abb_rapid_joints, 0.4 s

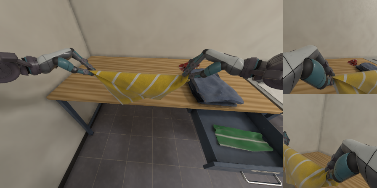R joints -32 99 65 133 90 -15 30, 608 -163 1096, 18 63 -75, 78 37 50, 0, tips 18 48 154, 30 60 154, 6 63 154. L joints 57 101 -30 132 101 -10 38, 606 279 1092, 23 -70 -67, -94 3 -35, 0, tips 18 -47 154, 30 -62 155, 5 -60 154. Torso joints 375. Base. Head 5 45. Camera 235 7 1327, 70 6 -71, 9 -100 0
T_ROB_R: MoveAbsJ [-32.2,98.6,64.8,133.1,89.7,-15.4,30.3], vmax, fine, tool0;
T_ROB_R: g_MoveTo 0.0;
T_ROB_R: Set_thumb [18.3,48.1,154.1];
T_ROB_R: Set_index [29.7,59.9,154.0];
T_ROB_R: Set_middle [5.9,63.4,154.0];
T_ROB_L: MoveAbsJ [57.3,100.7,-29.8,132.0,100.8,-10.1,37.6], vmax, fine, tool0;
T_ROB_L: g_MoveTo 0.0;
T_ROB_L: Set_thumb [18.3,-46.5,154.1];
T_ROB_L: Set_index [29.8,-61.5,154.6];
T_ROB_L: Set_middle [5.5,-59.8,154.1];
Set_torso [374.6];
Set_base [0.0,0.0,0.0];
Set_head [5.0,45.0];

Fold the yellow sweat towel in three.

T_ROB_R: MoveAbsJ [-36.8,99.6,60.9,133.9,72.3,-11.5,41.3], vmax, fine, tool0;
T_ROB_R: Set_thumb [25.0,82.3,139.7];
T_ROB_R: Set_index [28.0,41.6,146.0];
T_ROB_R: Set_middle [6.6,54.2,149.7];
T_ROB_L: MoveAbsJ [53.2,100.9,-34.0,132.1,95.6,-4.4,37.2], vmax, fine, tool0;
T_ROB_L: Set_thumb [24.7,-79.9,140.4];
T_ROB_L: Set_index [28.7,-41.3,145.6];
T_ROB_L: Set_middle [6.6,-51.0,149.5];
Set_base [0.0,-0.2,0.0];
